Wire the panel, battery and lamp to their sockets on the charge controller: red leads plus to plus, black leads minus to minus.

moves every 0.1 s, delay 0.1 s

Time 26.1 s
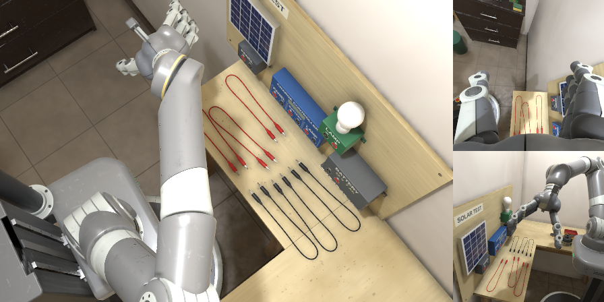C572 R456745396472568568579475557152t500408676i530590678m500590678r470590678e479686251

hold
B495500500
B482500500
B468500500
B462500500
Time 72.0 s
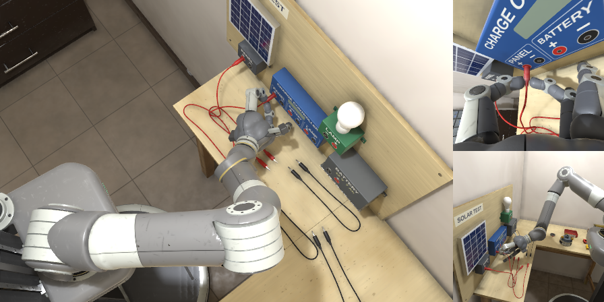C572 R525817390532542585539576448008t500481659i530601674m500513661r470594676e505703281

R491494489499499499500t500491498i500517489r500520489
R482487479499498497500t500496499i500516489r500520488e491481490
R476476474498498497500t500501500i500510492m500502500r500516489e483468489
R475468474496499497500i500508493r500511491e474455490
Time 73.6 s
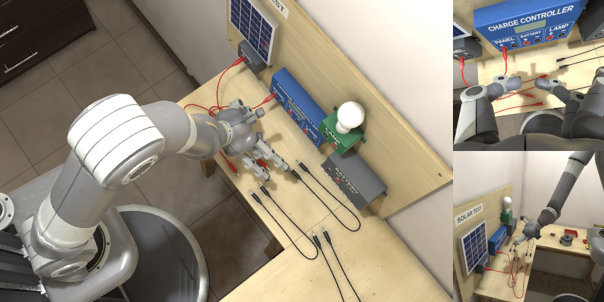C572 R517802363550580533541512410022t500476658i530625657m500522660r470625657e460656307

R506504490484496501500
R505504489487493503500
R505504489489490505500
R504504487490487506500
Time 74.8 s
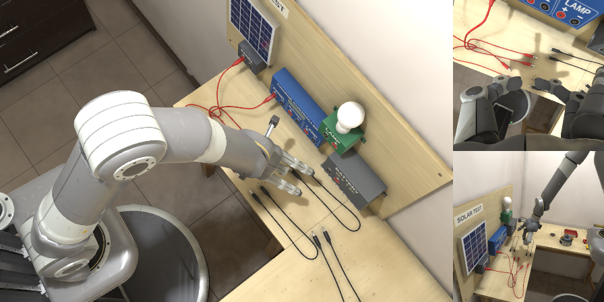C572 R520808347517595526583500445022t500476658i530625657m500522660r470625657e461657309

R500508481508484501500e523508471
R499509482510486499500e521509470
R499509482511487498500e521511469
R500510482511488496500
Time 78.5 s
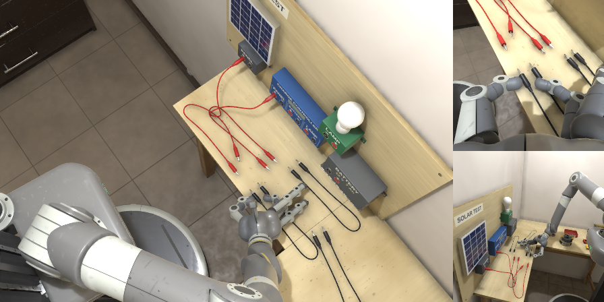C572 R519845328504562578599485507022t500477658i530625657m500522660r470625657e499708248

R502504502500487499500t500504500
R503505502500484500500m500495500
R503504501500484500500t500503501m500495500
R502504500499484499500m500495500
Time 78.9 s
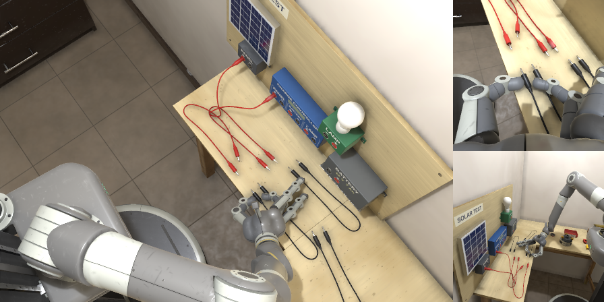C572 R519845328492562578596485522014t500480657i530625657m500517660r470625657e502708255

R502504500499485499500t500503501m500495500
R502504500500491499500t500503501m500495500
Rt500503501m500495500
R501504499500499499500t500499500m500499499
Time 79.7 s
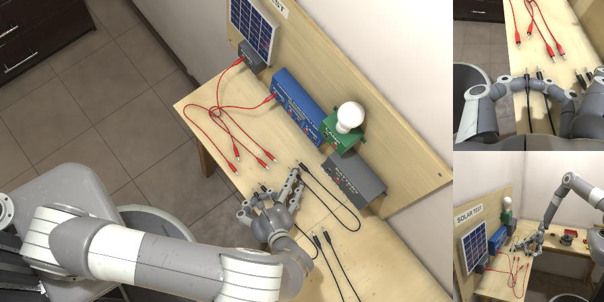C572 R519845328477563574590485541004t500483657i530622660m500510660r470621660e505709263

R500489501t500519488i500492506m500473481r500492506
R500489500t500516490i500492506m500477485r500492506
R500491500t500512493i500492505m500482490r500492505
R500494500t500510494i500492505m500484491r500492505
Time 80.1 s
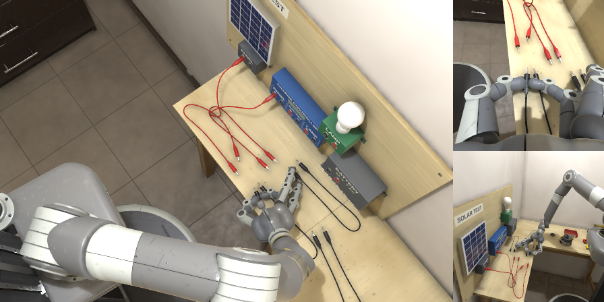C572 R519841328478563575590484541003t500483658i530612667m500510660r470612667e503705263

Ri500492505r500492505
Rt500511493i500492505r500492505
hold
R500498500i500497501r500497501
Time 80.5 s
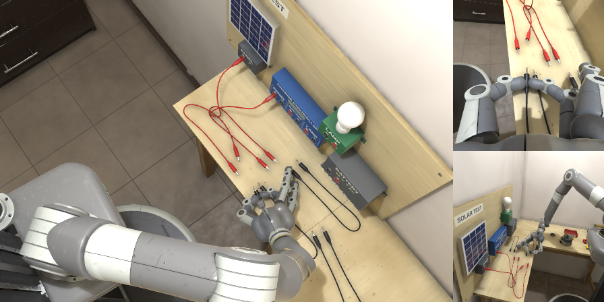C572 R519840328477563575590484541003t500483658i530602673m500510660r470602673e503704263

R497487501500501502500
R494474502501503503500
R492461505501504504500i500497501r500497501
R489454509501506507500
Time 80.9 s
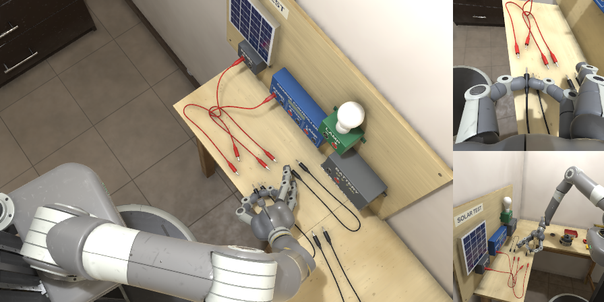C572 R518834329478562575591486539003t500483658i530599674m500510660r470599675e501699263

R487456516501509510500t500512492i500496502m500483489r500497501
R485463521501511513500t500514491m500480487e484471513
R486472522501512514500t500516489m500477484e488479514
R487479523501513514500t500518488m500474482
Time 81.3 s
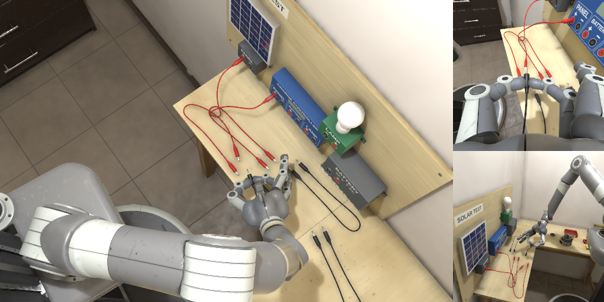C572 R513815335480558579597499526003t500483658i530595676m500510660r470595676e492683267

R487483524502513514500t500520486m500472479
R487485526502513513500t500521485m500469476
R486486530501513513500
R484486533501513514500
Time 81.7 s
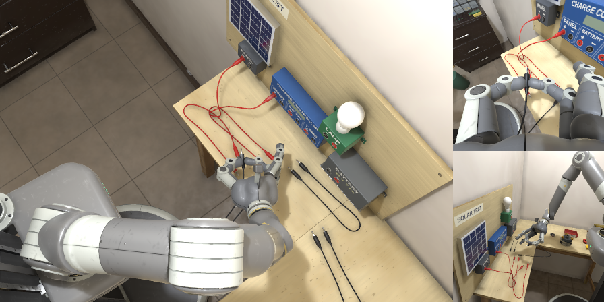C572 R507807346485553584598519506003t500483658i530595677m500510661r470595676e489677272

R482486537501513514500
R481487541502512514500
R482489542502512514500
R484492540503512513500
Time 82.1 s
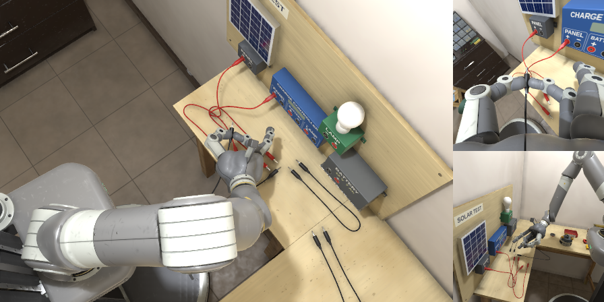C572 R500801363490549587591540488003t500483659i530594677m500510661r470595676e486673279

R487495535504512513500
R491498530504513513500
R494500527505513513500
R496502524505513513500
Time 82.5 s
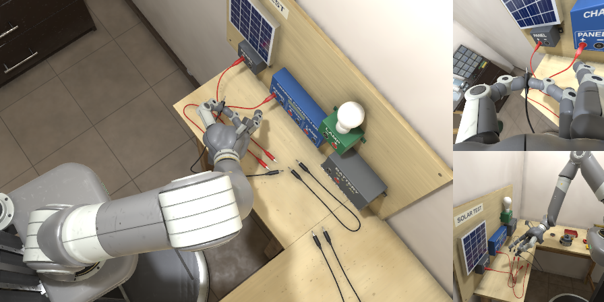C572 R495798379497543590577559474003t500483659i530594677m500510661r470595676e487675287

R497504522505514512500
R498506520505514512500
R500508520504513512500
R502511520504513512500t500523485m500467474
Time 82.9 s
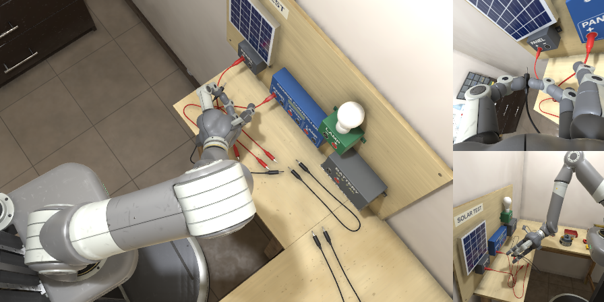C572 R494800389509536593557574466003t500483659i530594677m500510661r470595676e493681293

R505517521505514513500
R509523523505513513500
R517527524503511510500t500521485m500469476r500499501e517537516
R522527523502508507500t500523484m500466473
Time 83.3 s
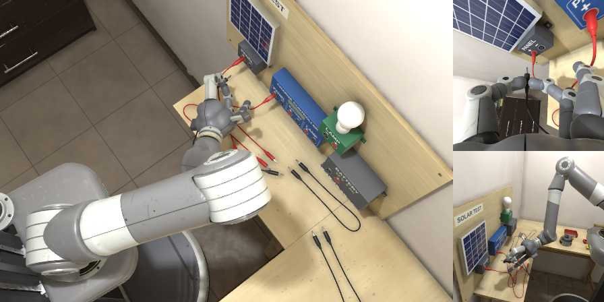C572 R496807399520532592534586462003t500484659i530594677m500510661r470595676e500694300

R520519519501505505500r500499500
R516510513501503503500
R509503507t500523483
R504501502t500521486i500499500m500469477r500499501
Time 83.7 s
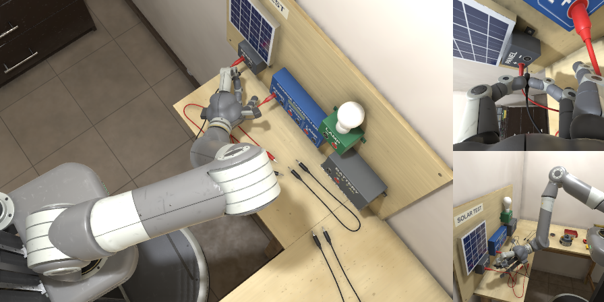C572 R505816407526532591524589462003t500484660i530594677m500510662r470594676e504704305

Rt500518488i500496502m500473481r500494502
Rt500514491i500495502m500478486r500493503
Rt500513492i500497501m500481488r500498501
Ri500501499r500502499
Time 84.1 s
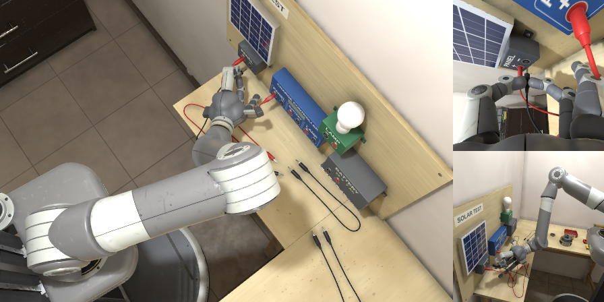C572 R506816408526532591524589462003t500484660i530591678m500510662r470589678e504705305

Ri500503498r500504498
hold
R501499502
R503498503501500500500i500502499r500502499
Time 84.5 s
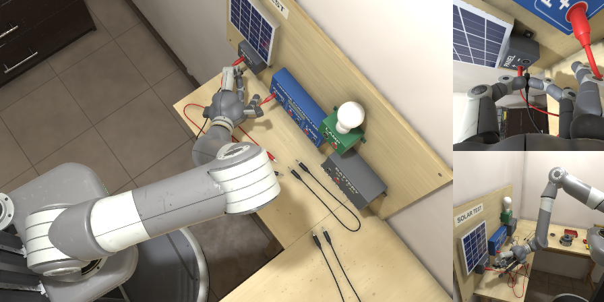C572 R506816408526532591524589462003t500484660i530592677m500510662r470592677e504705305

R504498504
R505499504
R505500504
R504500503
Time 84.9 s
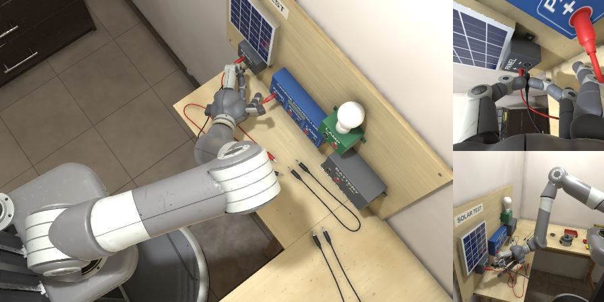C572 R508815409526531591524590463003t500484660i530593676m500510662r470593676e504705305

R502500502
R502500501
R501500501t500515490i500501500m500477485r500501500
Rt500517489m500474482
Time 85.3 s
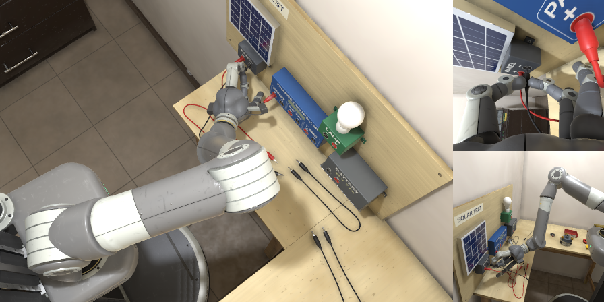C572 R509815410526531591524590463003t500484660i530594676m500510662r470594676e504705306

Rt500519487m500472479
Rt500521485m500469476
Rt500523484m500466473
Rt500523483m500465472
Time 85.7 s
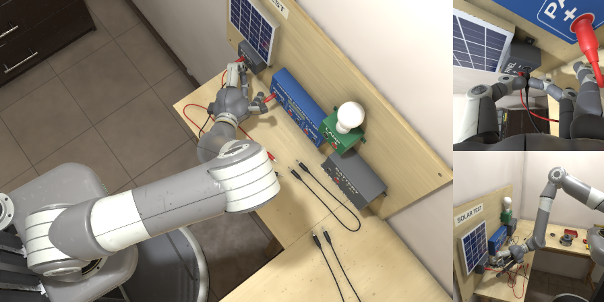C572 R509815410526531591524590463003t500484660i530595676m500510662r470595676e504705306

hold
hold
R503500503
R506500505
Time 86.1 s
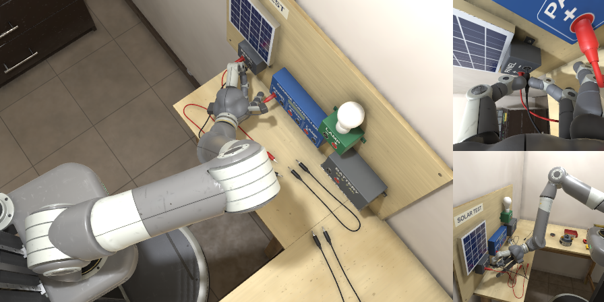C572 R509815410526531591524590463002t500484660i530595676m500510662r470595676e504705306

R507500506
R508500506
R508500506
R508500507
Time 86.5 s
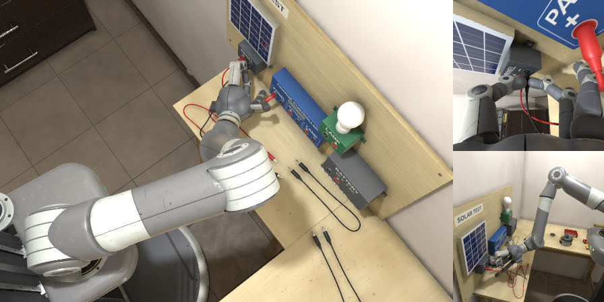C572 R511815412526531591524590463002t500484660i530595676m500510662r470595676e504705306

R507500506e501502498
R508500507e501502499
hold
hold
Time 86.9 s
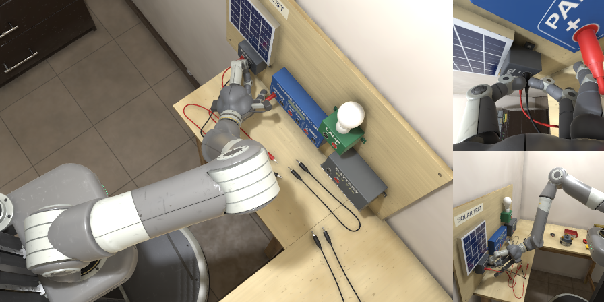C572 R511815412526531591523590463003t500484660i530595676m500510662r470595676e504706306

hold
R504501502t500521485i500503499m500468475r500503499
R500501499t500510492i500514493m500484487r500514493
R499501499t500497498i500517491m500504496r500521488
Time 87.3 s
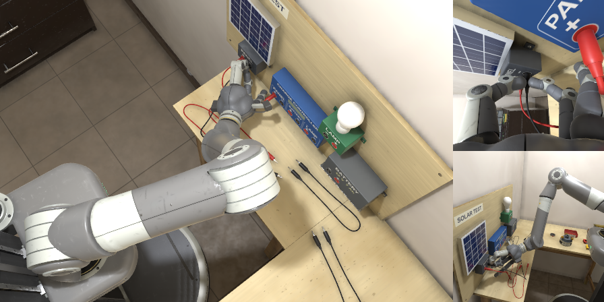C572 R511815412526531592524590463003t500484660i530597675m500510662r470597675e504706306

R499501499t500492500i500520487m500512498r500516490
Rt500492500i500519486m500513500r500516489
R499499498t500494499i500518485r500512491
R495491489499500500500t500498499i500513488m500503501
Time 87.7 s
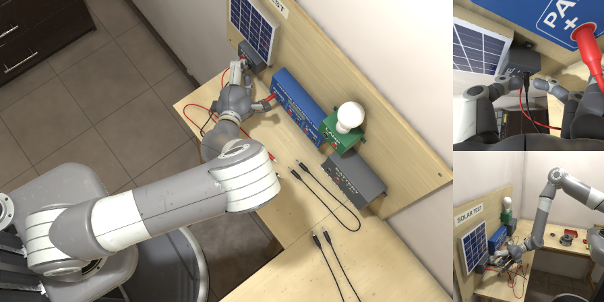C572 R511816412526531591524590463020t500477659i530622660m500520660r470619662e504706306

R490481479498501500500i500508492
R486469475498501499500i500504496
R482461475498501499500i500501499e479455483
R481457476i500498502e473452481
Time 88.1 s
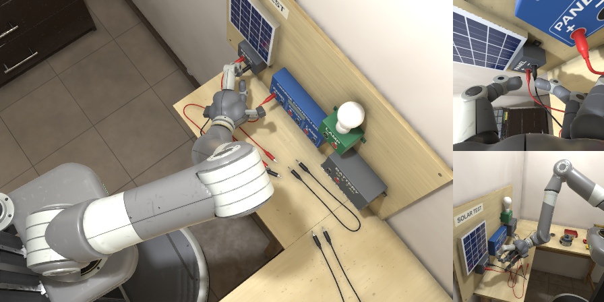C572 R506806403528533590524589460022t500476658i530632650m500522660r470623658e500695302

R481456475499500499500i500496503e467450481
R481456475498500499500i500496504e460449481
R482457476497499500500i500496503e455451476
R486465480494496501500i500497503e450455476
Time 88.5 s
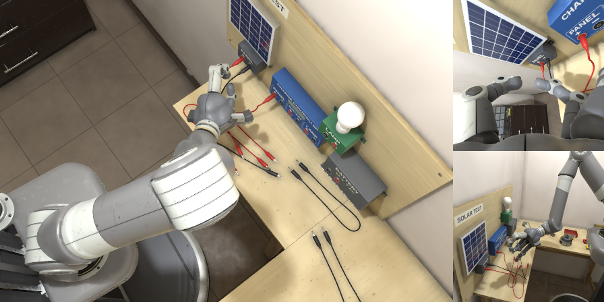C572 R497786392528536589524587457022t500476658i530628654m500522660r470623658e485673294

R492474483490493501500
R499487489487491501500
R504499495485490501500
R510507498484490501500
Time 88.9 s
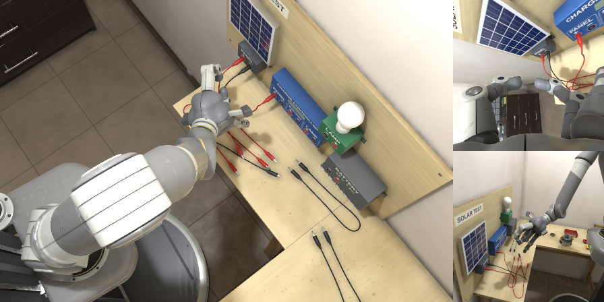C572 R494778385519551584528579446022t500476658i530625656m500522660r470623658e463655287

R512511498483491500500
R512513497484494499500
R512513498485496498500
R511513498486497497500
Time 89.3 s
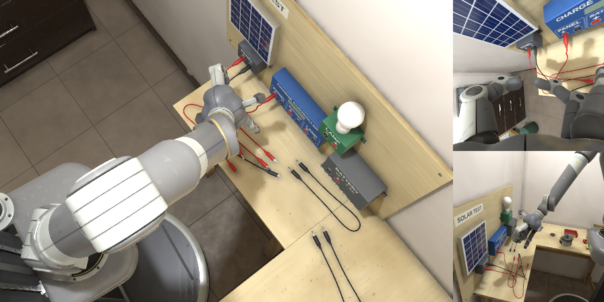C572 R499783384510570571534564432022t500476658i530625656m500522660r470623658e462655285

R511513496486499496500
R510514495486501495500
R508512495488502494500
R507510495490503495500
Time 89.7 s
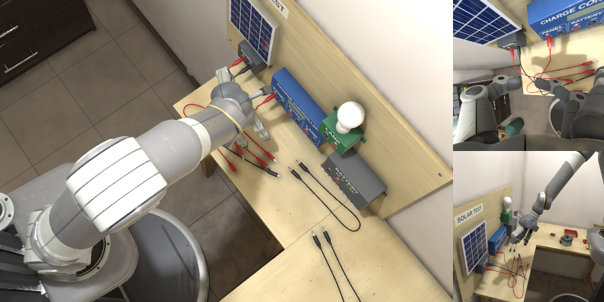C572 R504790381514582555539547421022t500476658i530625657m500522660r470623658e461655292

R506510494491503495500
R505509496492502495500
R506509495493503495500
R505509494493504495500
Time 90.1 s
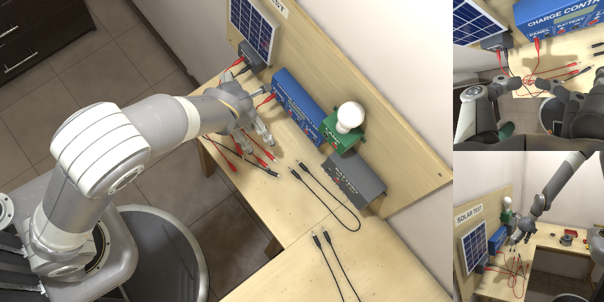C572 R507794379522587544539534414022t500476658i530625657m500522660r470623658e456653303

R505509494493504495500
R505509495493503495500
R505510494493504495500
R507511492493505493500
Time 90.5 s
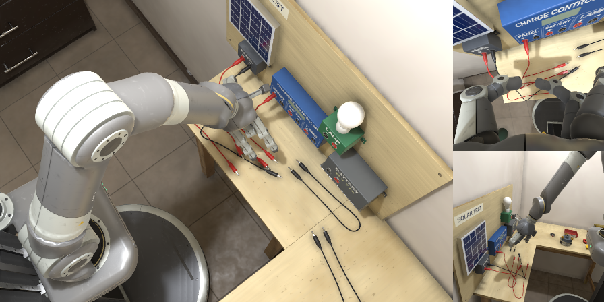C572 R509797377529589535537524410022t500476658i530625657m500522660r470623658e450654313

R508512491493506492500
R508515489493507491500
R510517487492509489500e494513530
R511520484491512488500e497517533
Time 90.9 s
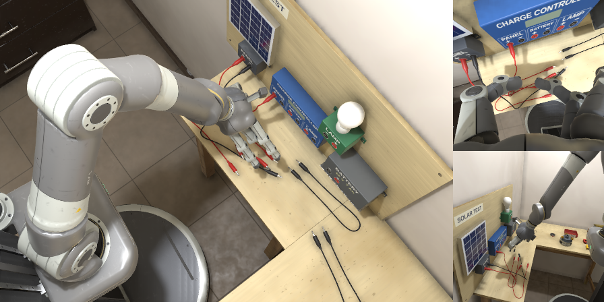C572 R514803372544587521529508405022t500476658i530625657m500522660r470623658e445656325

R511521484492513487500e501520533
R512523482494513487500e504524534
R512525481495513487500
R512529479495513487500
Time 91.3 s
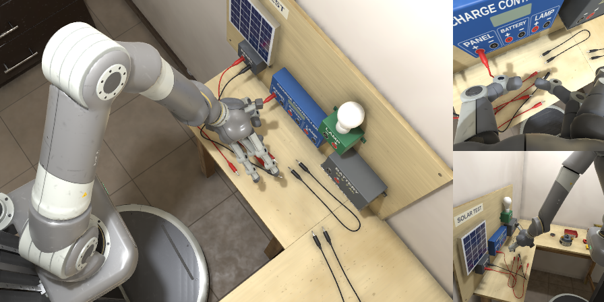C572 R520812364561579502511494401022t500476658i530625657m500522660r470623658e446665339

R512535477495513487500
R512540476496511488500
R511543476496509491500
R508539479496507494500
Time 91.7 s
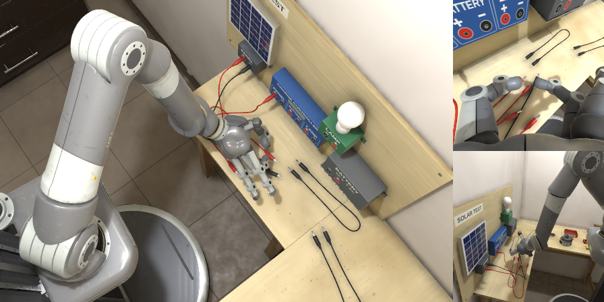C572 R525825355572568487493488401022t500476658i530625657m500522660r470623658e449683357

R505531483497504497500
R503520489498502499500
R501509495
hold
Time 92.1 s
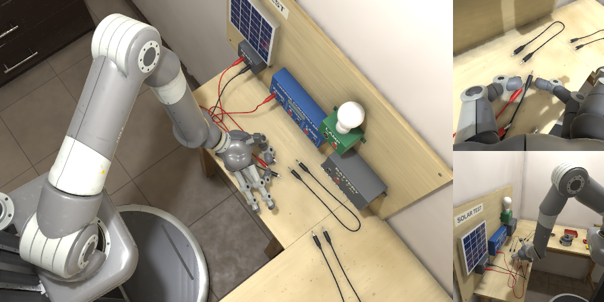C572 R528839347575562478485484402022t500476658i530625657m500522660r470623658e452699366

R499500500500500500500
hold
hold
R501500500500506500500
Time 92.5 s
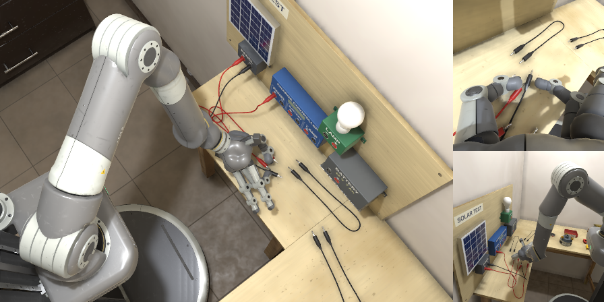C572 R527839347575562478485484402022t500476658i530625657m500522660r470623658e452700366

R502500500500511500500
R501500501500514500500
R501500500500516500500
R502500500500516500500
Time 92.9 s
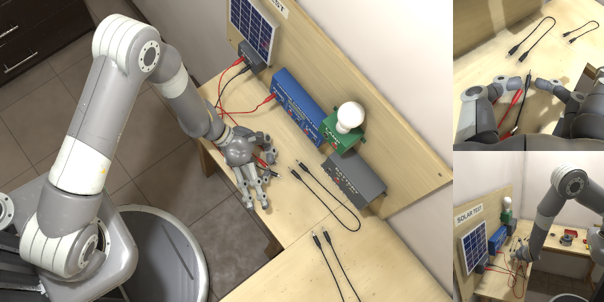C572 R528839347570562466469484406022t500476658i530625657m500522660r470623658e452701367

R502500500500516500500
R502500500500516500500
R502499500500516500500
R502500500501516500500
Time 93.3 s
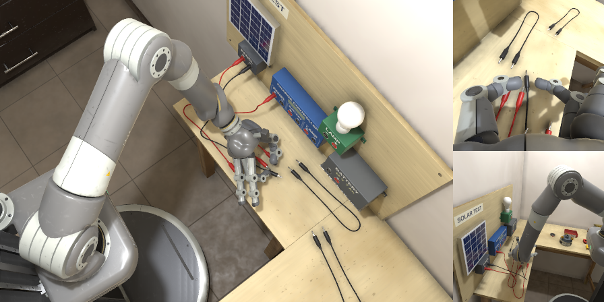C572 R528839347560562450447484417022t500476658i530625657m500522660r470623658e457703365

R502500499500516500500
R501500499500513500500
R501500500500510500500
R501500500500506500500
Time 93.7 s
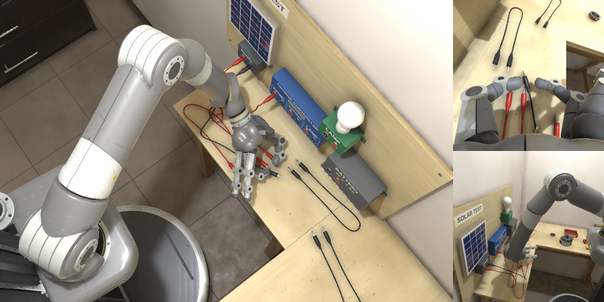C572 R529839347548562438430484430022t500476658i530625657m500522660r470623658e463706363

hold
hold
hold
R500501499
R501503498500501500500
